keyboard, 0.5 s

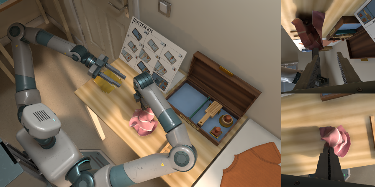R -5 1084 577, 0 100 7, 43 6 -90, 2. L -124 1037 709, 83 38 -42, 45 0 89, 46. Base. Camera 1259, -2 85 52, 100 2 0

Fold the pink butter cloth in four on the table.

R> d19 r88 w24 i11 e36 x2
